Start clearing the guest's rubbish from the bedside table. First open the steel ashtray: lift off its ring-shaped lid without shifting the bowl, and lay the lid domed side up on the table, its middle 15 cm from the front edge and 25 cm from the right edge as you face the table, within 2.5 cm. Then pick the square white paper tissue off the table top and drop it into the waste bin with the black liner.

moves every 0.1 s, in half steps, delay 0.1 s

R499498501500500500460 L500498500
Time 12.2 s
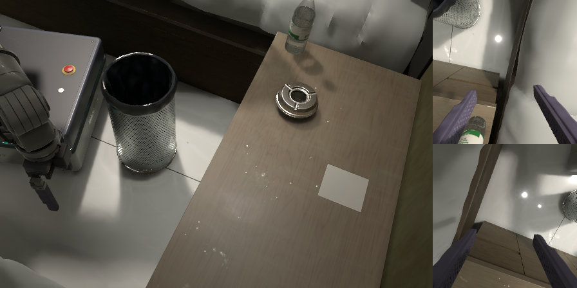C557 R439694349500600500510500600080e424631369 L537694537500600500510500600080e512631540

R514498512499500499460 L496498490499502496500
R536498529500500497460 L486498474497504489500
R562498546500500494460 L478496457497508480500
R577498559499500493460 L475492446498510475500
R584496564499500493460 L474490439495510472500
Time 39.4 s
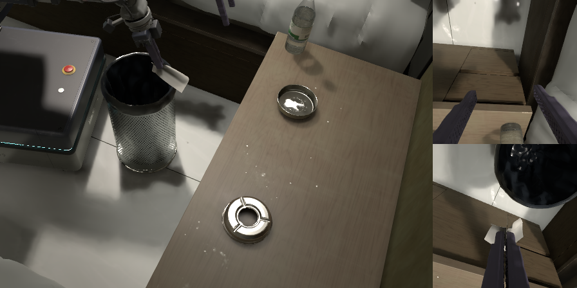C557 R474721462527596498505500600002e430661466 L528720516531595493521500598080e484661526

R410510562500486525500
R411508561500484528500
R426506550501486524500
R447502535501490518500
R471500519
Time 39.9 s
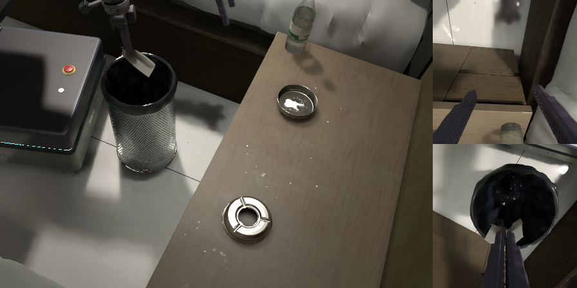C557 R452723477507600500493500600002e423661476 L528720516531595493521500598080e484661526

hold
hold
hold
hold
R500500500 L500500500
R500510500e501510501 L500508500e500510500
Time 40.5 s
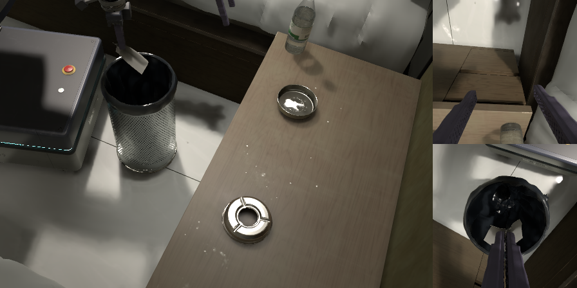C557 R450723479504600501491500600002e423661477 L528720516531595493521500598080e484661526

R500526500e501526501 L500524500e499526501
R500540500e503540500 L499540501e500540500
R500550500e503546500 L500550500e503546500
R499550499e503546500 L500548500e501546499
R499542499e501544501 L499542499e497544500
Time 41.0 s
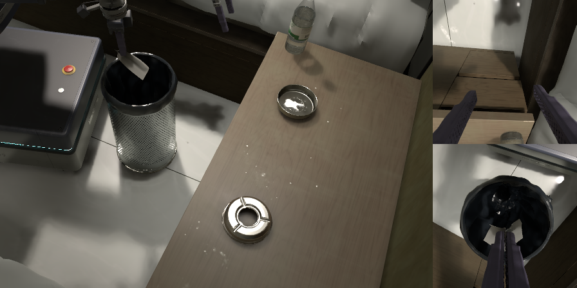C557 R450732479504600500491500600002e423671477 L528729516531595493521500598080e484671526

R500528500e501530501 L499526499e497530500
L500508500
hold
hold
hold
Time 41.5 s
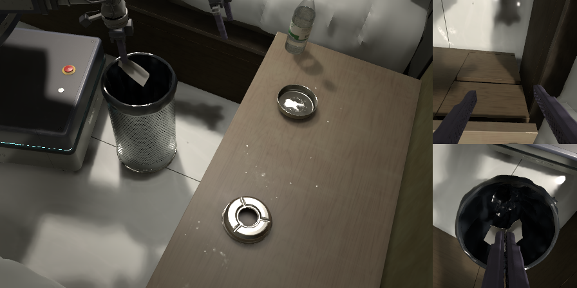C557 R450737479504600500491500600002e423675477 L528734516532595493521500598080e484675526

R500498500499500501540
R500498500499500501540
R500498500500500500540
R499498501500500500540
R499498501500500500540
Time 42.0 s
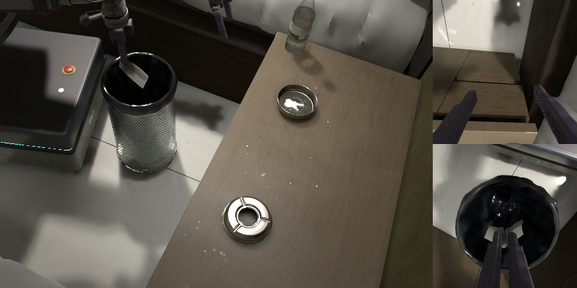C557 R450737479504600500492500600017e423675477 L528734516532595493521500598080e484675526

R500498500500500500540
R499498499500500500534
hold
R500498500
hold
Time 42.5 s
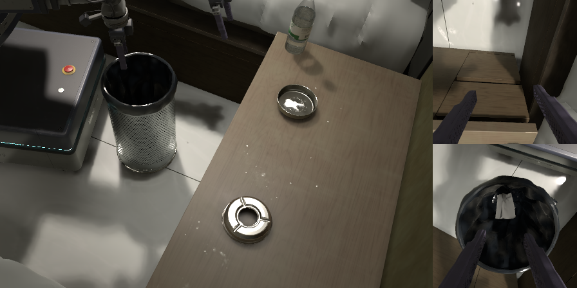C557 R450737479504600500492500600060e423675477 L528734516532595493521500598080e484675526

hold
hold
hold
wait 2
R501498501
hold
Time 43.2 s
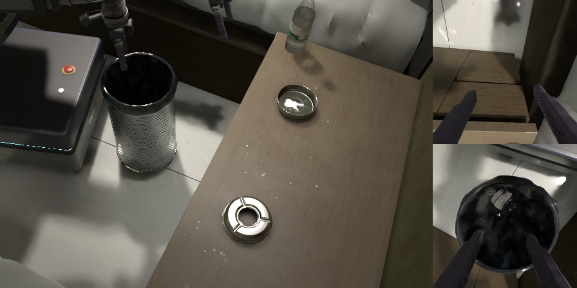C557 R450737479504600500492500600060e423675477 L528734516532595493521500598080e484675526

R500498500
hold
hold
hold
hold
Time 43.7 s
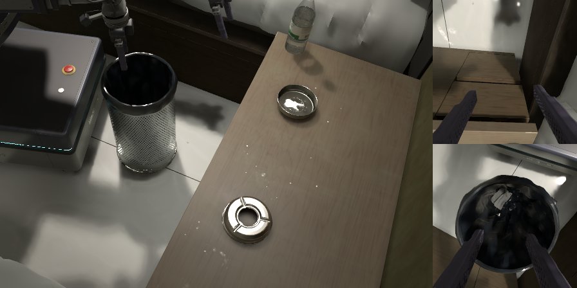C557 R450737479504600500492500600060e423675477 L528734516532595493521500598080e484675526

hold
hold
hold
hold
hold
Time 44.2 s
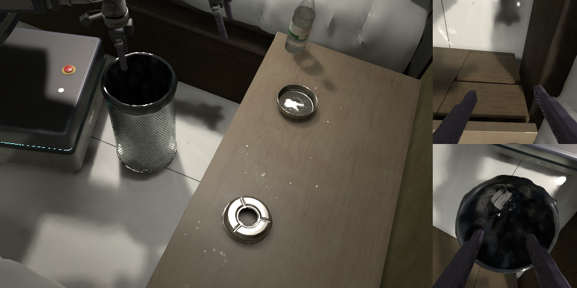C557 R450737479504600500492500600060e423675477 L528734516532595493521500598080e484675526

done
